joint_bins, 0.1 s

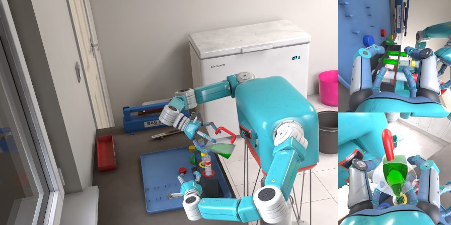R joints 91 15 -56 72 140 -87 72, 318 115 233, -76 43 -48, 63 32 -71, 73, tips 0 -42 123, 43 0 123, 0 44 123, -45 0 123. L joints 56 71 -66 97 -10 56 -59, 443 182 103, -9 -98 -17, 69 -19 70, 59, tips 0 36 124, 37 0 123, 0 -37 123, -37 0 123. Torso joints 328. Base. Camera 594 1506 1134, -7 -88 -47, -98 14 -11

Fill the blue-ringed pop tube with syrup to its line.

128 128 128 128 128 128 128 117 128 128 128 128 128 128 128 128 128 128 128 128 128 128 128 128 128 128 128 120 128 128 128 128 128 128 128 128 128 128 128 128 128 128 128 128
